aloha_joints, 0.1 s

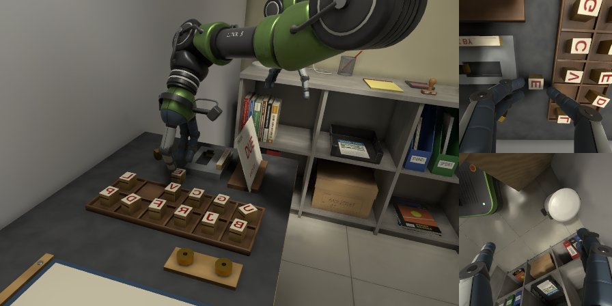R joints 0 42 34 0 -116 0, 613 -221 124, 0 0 -100, 100 0 0, 126, tips 0 -75 146, 12 74 147, -12 74 147. L joints -3 15 65 -35 -100 -62, 519 264 56, 0 0 -100, -44 90 0, 35, tips 0 27 146, 12 -26 147, -12 -26 147. Torso joints 742. Base. Camera 39 607 363, 63 -64 -44, -69 -72 8
[-0.045, 0.269, 1.143, -0.612, -1.753, -1.074, 0.28, 0.000, 0.027, 0.146, 0.012, -0.026, 0.147, -0.012, -0.026, 0.147, 0.001, 0.731, 0.591, -0.001, -2.020, -0.001, 1.00, 0.000, -0.075, 0.146, 0.012, 0.074, 0.147, -0.012, 0.074, 0.147, 0.742, 0.000, 0.000, 0.000]

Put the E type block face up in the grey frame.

[-0.036, 0.288, 1.097, -0.585, -1.770, -1.001, 0.28, 0.000, 0.027, 0.146, 0.012, -0.026, 0.147, -0.012, -0.026, 0.147, 0.001, 0.729, 0.596, -0.001, -2.022, -0.001, 1.00, 0.000, -0.075, 0.146, 0.012, 0.074, 0.147, -0.012, 0.074, 0.147, 0.742, 0.000, 0.000, 0.000]
